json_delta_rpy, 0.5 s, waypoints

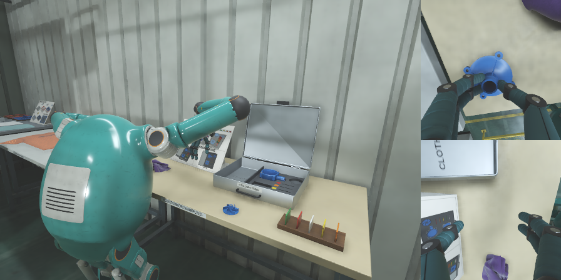R 328 -303 153, 0 0 -100, -96 28 0, 96, tips 0 -57 146, 12 56 147, -12 56 147. L 352 234 37, 0 0 -100, -52 -85 0, 19, tips 0 18 144, 12 -18 146, -12 -19 146. Base. Camera -726 -653 511, 93 27 -25, 28 -96 1

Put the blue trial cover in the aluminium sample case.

{"right": {"position": {"x": 0.2, "y": -0.6, "z": 0.0}, "thumb": {"thumb_x": 0.0, "thumb_y": -0.6, "thumb_z": 0.0}, "index": {"index_x": 0.0, "index_y": 0.9, "index_z": -0.1}, "middle": {"middle_x": 0.0, "middle_y": 0.3, "middle_z": 0.0}}, "left": {"position": {"x": -0.1, "y": -0.1, "z": 20.0}, "rotation": {"roll": -0.2, "pitch": 0.1, "yaw": 0.2}, "grip": 0.04, "thumb": {"thumb_x": 0.0, "thumb_y": -18.8, "thumb_z": -7.8}, "index": {"index_x": 0.0, "index_y": 14.0, "index_z": -4.7}, "middle": {"middle_x": 0.0, "middle_y": 16.2, "middle_z": -5.8}}, "base": {"forward": -0.3, "left": 0.0, "turn_left": 0.0}}
